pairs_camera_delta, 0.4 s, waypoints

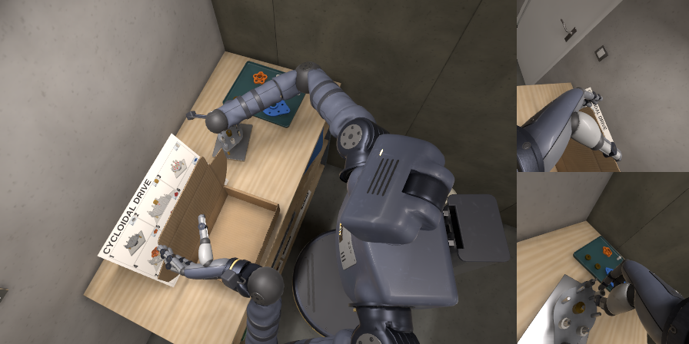R -91 -190 1280, 13 33 94, 23 -93 29, 2, tips 16 34 124, 16 58 125, 7 44 65, -10 42 57, -21 41 52. L -171 142 781, -50 -74 44, 78 -61 -13, 96, tips 15 12 123, 21 -106 124, 4 -106 125, -13 -107 122, -28 -104 102. Base. Camera 1198, -11 -39 -91

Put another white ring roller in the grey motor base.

R: position x=+1 y=+4 z=+10 grip=-2 thumb thumb_x=+1 thumb_y=+7 thumb_z=-2 index index_x=+1 index_y=-7 index_z=-2 middle middle_x=+0 middle_y=+1 middle_z=-1 ring ring_x=+0 ring_y=+0 ring_z=+0 little little_x=+0 little_y=+0 little_z=-1 | L: position x=+0 y=-1 z=+0 rotation rx=+0.1 ry=+0.1 rz=-0.7 | base forward=+0 left=+0 turn_left=+0.0
